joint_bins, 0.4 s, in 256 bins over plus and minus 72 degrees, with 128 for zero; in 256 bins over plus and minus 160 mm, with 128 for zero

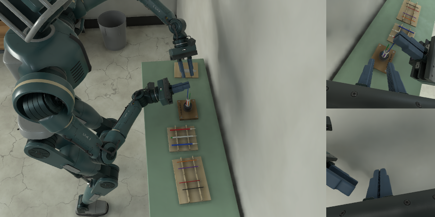R joints 25 7 -65 86 -85 -62 -81, 535 16 172, 95 2 31, 2 -100 0, 2. L joints 96 39 -114 87 -51 37 -49, 548 89 162, 17 -64 -75, -97 -26 0, 28. Torso joints 372. Base. Camera 374 -865 1154, 4 61 -79, 100 -8 0

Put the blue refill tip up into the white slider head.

129 127 128 124 128 129 131 0 128 128 128 128 128 128 128 64 128 128 128 128
